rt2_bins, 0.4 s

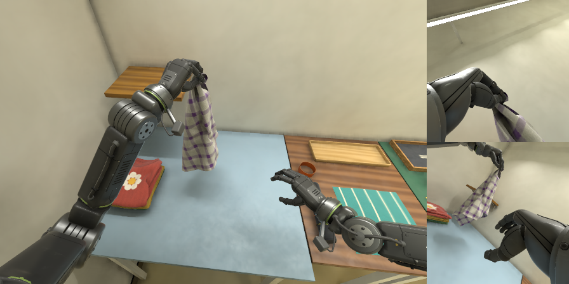R 433 -154 220, 43 52 -74, 65 38 65, 50, tips 13 8 105, 18 70 106, 3 71 106, -10 71 102, -23 72 91. L 576 78 476, 78 -46 -42, -36 21 -91, 0, tips 11 -37 103, 18 -33 102, 5 -45 107, -8 -36 47, -18 -35 42. Base. Camera 134 6 706, 69 6 -72, 9 -100 0

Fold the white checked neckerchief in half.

0 148 144 127 150 159 140 97 128 128 128 128 128 128 128 128 128 128 128 128 128 128 128 128 128 128 128 128 128 255 128 128 128 128 128 128 128 128 128 128 128 128 128 128 128 128 128 128
